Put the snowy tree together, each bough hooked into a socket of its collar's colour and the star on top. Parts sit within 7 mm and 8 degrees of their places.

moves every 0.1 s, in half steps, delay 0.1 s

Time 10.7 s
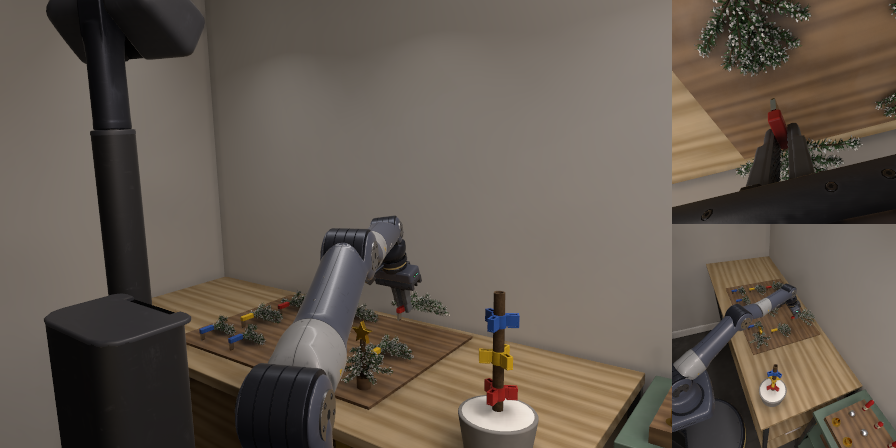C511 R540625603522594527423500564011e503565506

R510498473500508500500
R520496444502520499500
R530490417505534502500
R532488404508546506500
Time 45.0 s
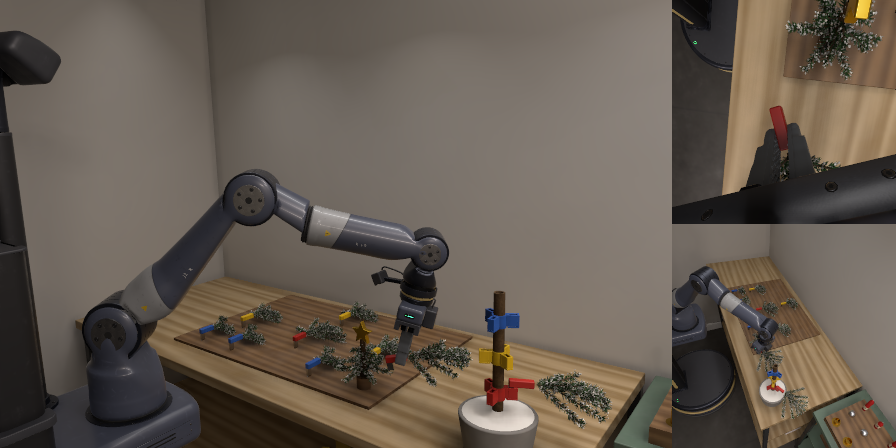C511 R526618510482598510538498592011e456534510

R486458450501554485500
R489456445502556487500
R494456441503554490500
R499456437504554494500
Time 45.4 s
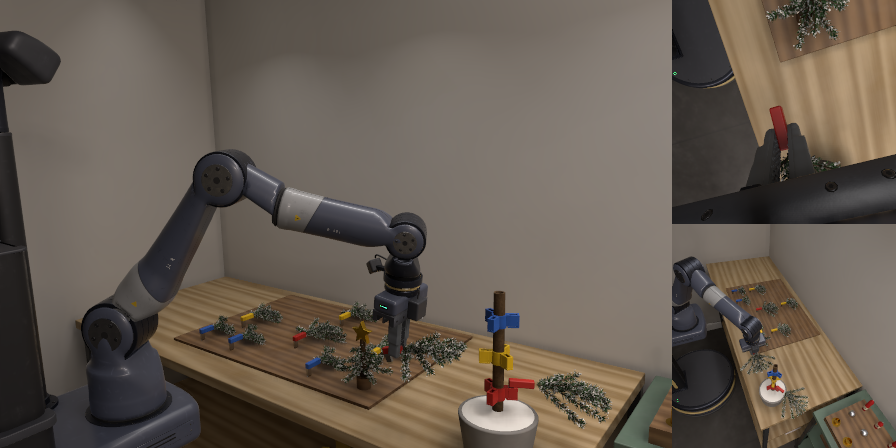C511 R524609498497599516572491569011e446526504

R504460433505556496500
R513464434506556500500
R518470436510554503500
R525478440513554506500
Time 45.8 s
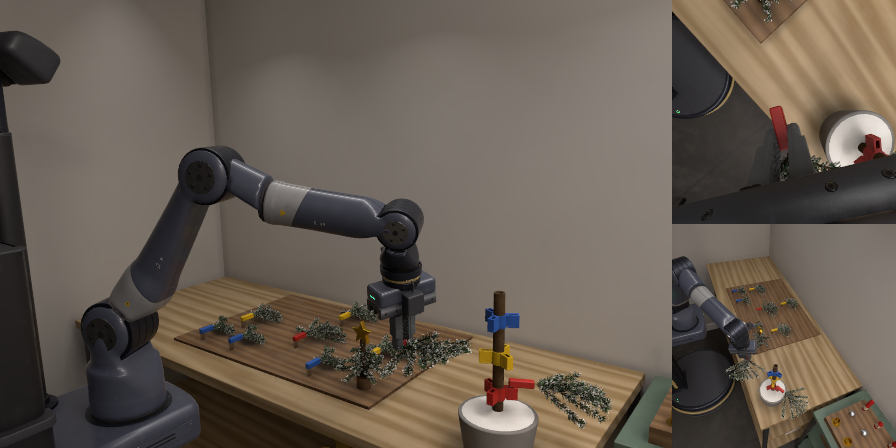C511 R526602486504598520592488538011e444525499

R531484444515554507500
R540492450518552509500
R545498459517552507500
R549506466517552507500
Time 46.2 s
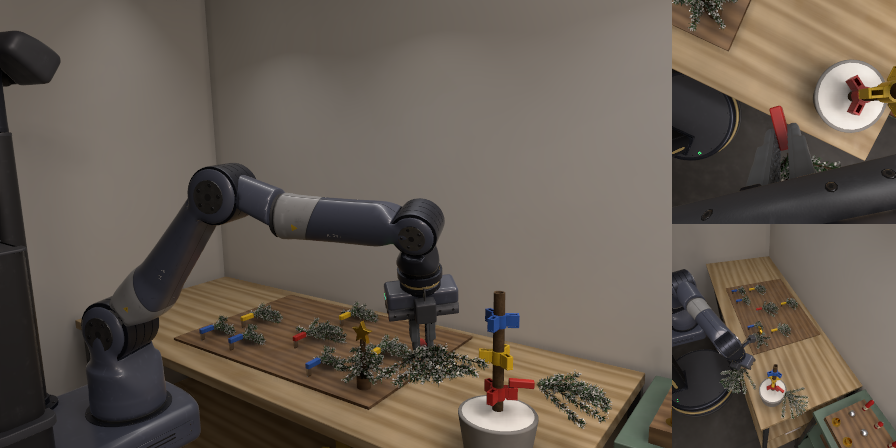C511 R534599473509595530599492493011e452535488

R556512472517554505500
R558520479514554504500
R557522486511552502500
R553528494508548499500
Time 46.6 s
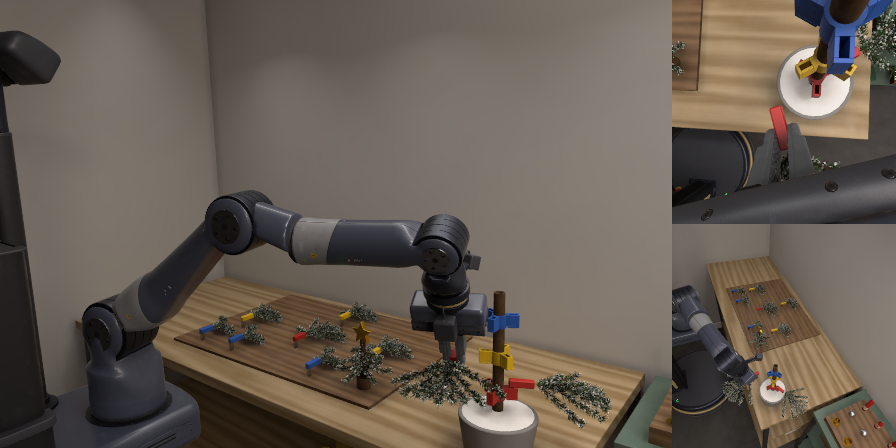C511 R547603468519592535589499454011e459546483

R546528499504538499500
R537526502502526499500
R527522505500516500500
R513512506499508498500
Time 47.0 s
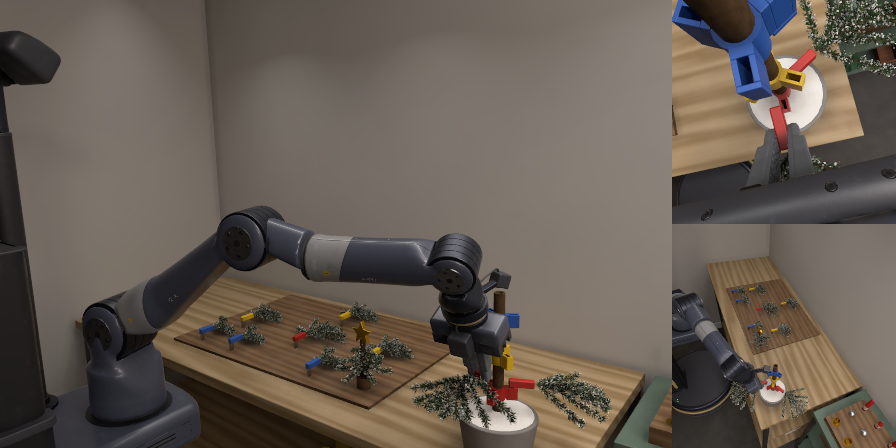C511 R556609468527591533577500436011e463551483

hold
R496496501500500500500
hold
hold
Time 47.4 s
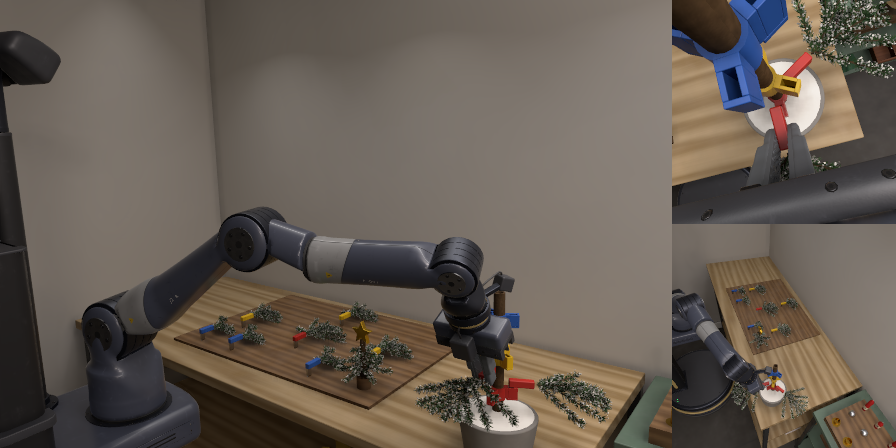C511 R556610468528591532576500435011e463551483

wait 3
R497498503
hold
hold
R498498501
hold
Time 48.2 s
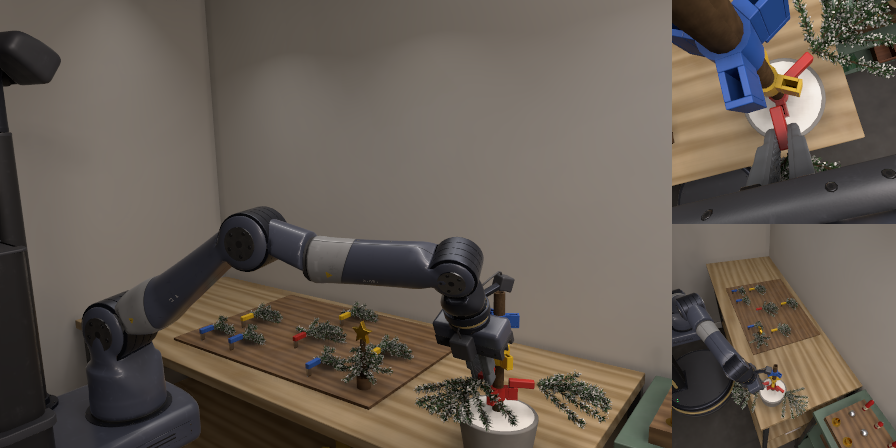C511 R556609468528591532576500435011e463551483

R499500503
R502502506
R505506507
R504508505499500498500
R501510504
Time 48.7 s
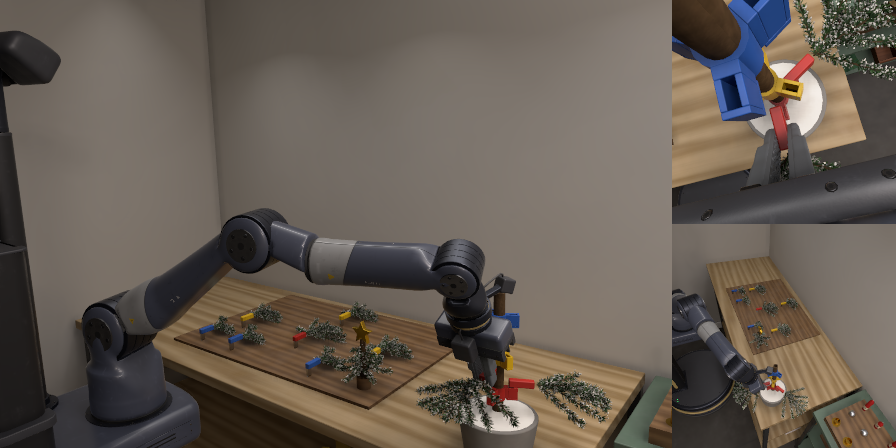C511 R557611469528591532576500435011e463551484

R499512503
R498518501
R497522499
R497520499
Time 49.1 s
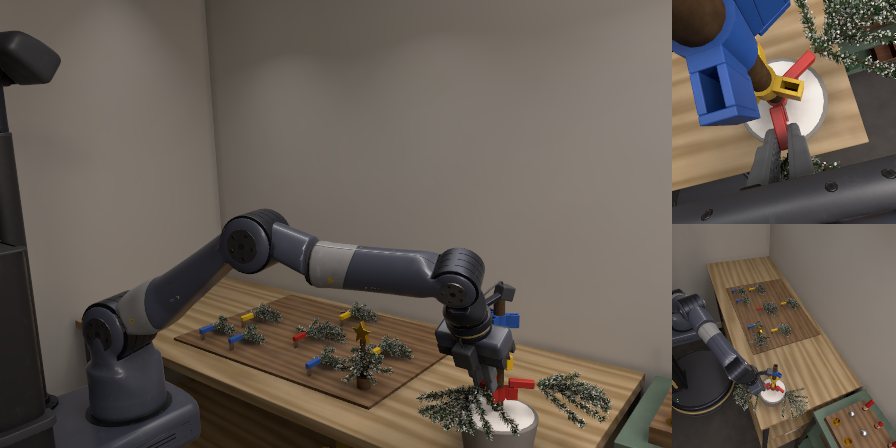C511 R557615469528590532576499435011e464552484

R498518501
R498512501
hold
hold
